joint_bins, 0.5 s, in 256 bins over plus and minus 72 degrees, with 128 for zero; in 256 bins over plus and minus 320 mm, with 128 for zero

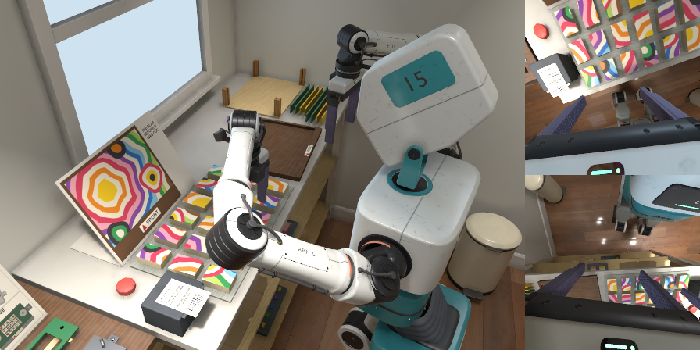R joints 155 39 -111 101 -39 103 -121, 326 -181 1177, 0 0 -100, 0 100 0, 128. L joints 131 39 -104 101 -57 97 -120, 405 173 1076, 0 0 -100, 0 -100 0, 128. Torso joints 302. Base. Camera -68 812 1805, 44 -66 -61, -83 -56 1

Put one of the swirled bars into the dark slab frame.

128 128 128 128 128 128 128 255 128 128 128 128 128 128 128 255 128 171 128 129
